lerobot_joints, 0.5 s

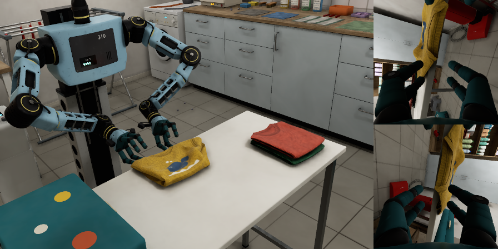R joints 64 33 -122 114 -29 -81 110, 467 -67 1, 93 18 -31, 28 17 94, 46, tips 19 -31 131, 19 31 131, -19 31 131, -19 -31 131. L joints 58 38 -119 112 -40 -75 131, 469 78 -4, 94 -23 -24, -28 -17 -94, 46, tips 19 31 131, 19 -31 131, -19 -31 131, -19 31 131. Torso joints 662. Base. Camera 1433 -609 688, -69 56 -47, 65 75 -6
{"right_j1.pos": 64.1, "right_j2.pos": 33.1, "right_j3.pos": -122.3, "right_j4.pos": 114.3, "right_j5.pos": -28.9, "right_j6.pos": -80.5, "right_j7.pos": 109.8, "right_grip.pos": 41, "right_thumb_x.pos": 18.5, "right_thumb_y.pos": -31.0, "right_thumb_z.pos": 131.1, "right_index_x.pos": 18.6, "right_index_y.pos": 31.1, "right_index_z.pos": 131.3, "right_middle_x.pos": -18.6, "right_middle_y.pos": 30.8, "right_middle_z.pos": 131.0, "right_ring_x.pos": -18.6, "right_ring_y.pos": -30.9, "right_ring_z.pos": 130.9, "left_j1.pos": 58.3, "left_j2.pos": 37.6, "left_j3.pos": -119.2, "left_j4.pos": 111.8, "left_j5.pos": -39.9, "left_j6.pos": -75.4, "left_j7.pos": 130.8, "left_grip.pos": 41, "left_thumb_x.pos": 18.5, "left_thumb_y.pos": 31.0, "left_thumb_z.pos": 131.0, "left_index_x.pos": 18.6, "left_index_y.pos": -31.0, "left_index_z.pos": 130.9, "left_middle_x.pos": -18.6, "left_middle_y.pos": -30.6, "left_middle_z.pos": 131.3, "left_ring_x.pos": -18.6, "left_ring_y.pos": 31.2, "left_ring_z.pos": 131.3, "t1.pos": 661.7, "forward.pos": 0.0, "left.pos": 0.0, "turn_left.pos": 0.0}

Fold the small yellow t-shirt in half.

{"right_j1.pos": 65.6, "right_j2.pos": 30.0, "right_j3.pos": -121.2, "right_j4.pos": 109.8, "right_j5.pos": -25.5, "right_j6.pos": -80.5, "right_j7.pos": 105.2, "right_grip.pos": 42, "right_thumb_x.pos": 18.5, "right_thumb_y.pos": -31.2, "right_thumb_z.pos": 131.2, "right_index_x.pos": 18.6, "right_index_y.pos": 31.5, "right_index_z.pos": 131.3, "right_middle_x.pos": -18.6, "right_middle_y.pos": 31.2, "right_middle_z.pos": 131.0, "right_ring_x.pos": -18.6, "right_ring_y.pos": -31.6, "right_ring_z.pos": 131.0, "left_j1.pos": 57.1, "left_j2.pos": 36.0, "left_j3.pos": -116.4, "left_j4.pos": 106.6, "left_j5.pos": -40.8, "left_j6.pos": -74.1, "left_j7.pos": 136.0, "left_grip.pos": 42, "left_thumb_x.pos": 18.5, "left_thumb_y.pos": 31.2, "left_thumb_z.pos": 131.1, "left_index_x.pos": 18.6, "left_index_y.pos": -31.7, "left_index_z.pos": 130.9, "left_middle_x.pos": -18.6, "left_middle_y.pos": -30.9, "left_middle_z.pos": 131.3, "left_ring_x.pos": -18.6, "left_ring_y.pos": 31.6, "left_ring_z.pos": 131.4, "t1.pos": 662.4, "forward.pos": 0.0, "left.pos": 0.0, "turn_left.pos": 0.0}
